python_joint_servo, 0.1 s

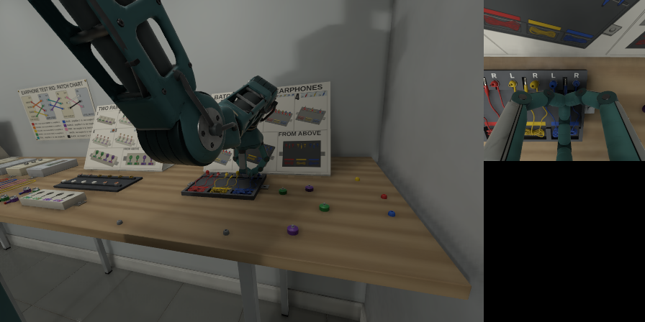R joints -49 22 82 38 -82 111, 342 407 25, 7 11 -99, 47 -88 -7, 0, tips 0 -6 138, 7 4 139, -7 4 139. Torso joints 685. Base. Camera 195 -172 255, 20 93 -30, 97 -24 -10
arm.servo_j([-0.852, 0.386, 1.439, 0.671, -1.432, 1.938])
arm.gripper.move(0.000)
arm.move_thumb(0.000, -0.006, 0.138)
arm.move_index(0.007, 0.004, 0.139)
arm.move_middle(-0.007, 0.004, 0.139)
torso.move(0.685)
base.move(0.000, 0.000, 0.000)

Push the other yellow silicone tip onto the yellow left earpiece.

arm.servo_j([-0.856, 0.468, 1.374, 0.650, -1.527, 2.014])
arm.move_thumb(0.000, -0.003, 0.135)
arm.move_index(0.001, 0.001, 0.135)
arm.move_middle(-0.001, 0.001, 0.135)
